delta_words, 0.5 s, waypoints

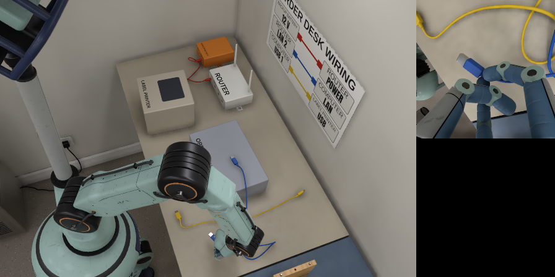R 45 1254 425, -28 92 27, 65 39 -65, 13, tips 0 28 103, 8 1 134, -8 1 134. Base. Camera 1308, 1 83 56, 100 -1 0

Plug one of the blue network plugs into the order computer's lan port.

R right 2 up 43 near 1 tipnear 6 ccw 28 tipright 7 close 13t500500500i490498493m510498494 B500500500
